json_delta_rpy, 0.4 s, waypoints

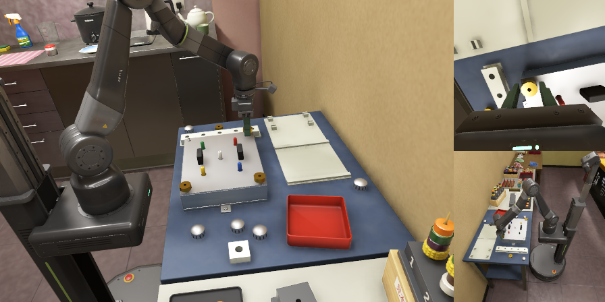R 520 190 77, -1 0 -100, -12 -99 0, 41. Base. Camera 438 -750 608, 0 84 -54, 99 -7 -10

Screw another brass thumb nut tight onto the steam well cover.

{"arm": {"position": {"x": 0.2, "y": -0.2, "z": 0.3}, "rotation": {"roll": -0.1, "pitch": -0.2, "yaw": 24.5}, "grip": 0.03}, "base": {"forward": 0.1, "left": 0.0, "turn_left": 0.0}}
